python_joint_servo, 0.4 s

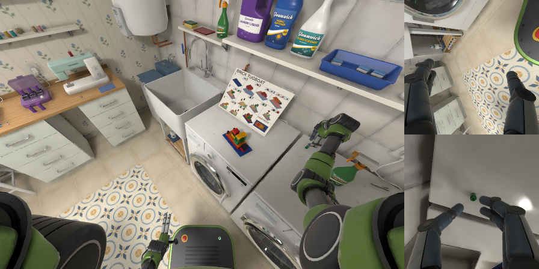R joints 42 39 68 13 -70 160, 594 -655 913, -1 0 -100, -92 39 1, 28, tips 0 -23 145, 12 22 147, -12 22 147. L joints -7 -34 73 -2 -33 8, 202 220 512, 72 0 -69, -69 0 -72, 126, tips 0 75 145, 12 -74 147, -12 -74 147. Torso joints 595. Base. Head 0 52. Camera 108 -2 1595, 62 0 -78, 0 -100 0
right.servo_j([0.734, 0.687, 1.187, 0.224, -1.217, 2.798])
right.gripper.move(0.028)
right.move_thumb(0.000, -0.023, 0.145)
right.move_index(0.012, 0.022, 0.147)
right.move_middle(-0.012, 0.022, 0.147)
left.servo_j([-0.121, -0.594, 1.283, -0.027, -0.584, 0.142])
left.gripper.move(0.126)
left.move_thumb(0.000, 0.075, 0.145)
left.move_index(0.012, -0.074, 0.147)
left.move_middle(-0.012, -0.074, 0.147)
torso.move(0.595)
base.move(0.000, 0.000, 0.000)
head.move(0.001, 0.899)

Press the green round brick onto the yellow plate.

right.servo_j([0.734, 0.657, 1.120, 0.239, -1.117, 2.774])
right.gripper.move(0.029)
right.move_middle(-0.012, 0.023, 0.147)
left.servo_j([-0.120, -0.593, 1.282, -0.027, -0.584, 0.141])
